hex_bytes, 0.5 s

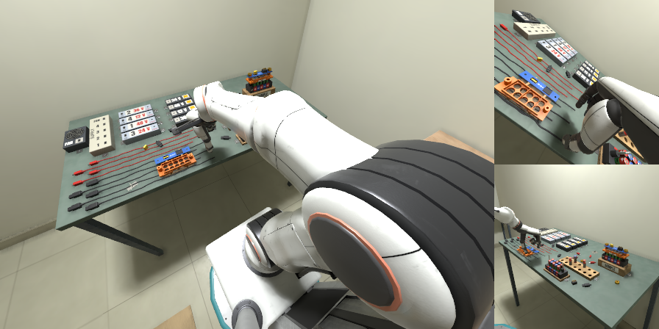R -181 498 492, 0 100 4, -56 -3 83, 50, tips 21 18 177, 21 115 178, 9 62 105, -14 57 94, -30 56 84. Base. Camera 589, 0 80 60, 100 0 0

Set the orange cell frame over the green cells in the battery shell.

D4A83E91B8057E6869A2E800800800800800800800800800800800800800800800800800800
